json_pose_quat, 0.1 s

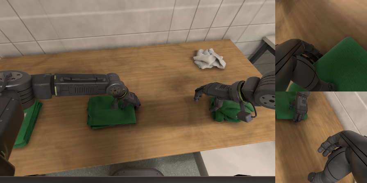R 364 -243 1001, 0 0 -100, 75 66 0, 44, tips 12 11 104, 18 68 105, 3 68 105, -11 68 102, -23 70 92. L 439 42 821, -3 24 -97, -14 96 24, 56, tips 13 -6 105, 17 -75 106, 3 -74 105, -11 -73 102, -23 -71 93. Base. Head 0 55. Camera 125 -1 1423, 57 0 -82, 0 -100 0
{"right": {"position": [0.364, -0.243, 1.001], "rotation": [0.002, -0.413, -0.911, 0.001], "gripper": 0.044, "thumb": [0.012, 0.011, 0.104], "index": [0.018, 0.068, 0.105], "middle": [0.003, 0.068, 0.105], "ring": [-0.011, 0.068, 0.102], "little": [-0.023, 0.070, 0.092]}, "left": {"position": [0.439, 0.042, 0.821], "rotation": [0.009, 0.070, -0.990, -0.121], "gripper": 0.056, "thumb": [0.013, -0.006, 0.105], "index": [0.017, -0.075, 0.106], "middle": [0.003, -0.074, 0.105], "ring": [-0.011, -0.073, 0.102], "little": [-0.023, -0.071, 0.093]}, "base": [0.000, 0.000, 0.000], "head": [-0.001, 0.960]}

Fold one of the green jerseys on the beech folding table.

{"right": {"position": [0.364, -0.243, 1.002], "gripper": 0.045, "middle": [0.003, 0.067, 0.105], "ring": [-0.011, 0.067, 0.102]}, "left": {"position": [0.439, 0.046, 0.820], "rotation": [0.008, 0.070, -0.989, -0.133], "gripper": 0.021, "thumb": [0.015, -0.033, 0.100], "index": [0.017, -0.060, 0.105], "middle": [0.003, -0.065, 0.104], "ring": [-0.011, -0.069, 0.102], "little": [-0.023, -0.071, 0.092]}}
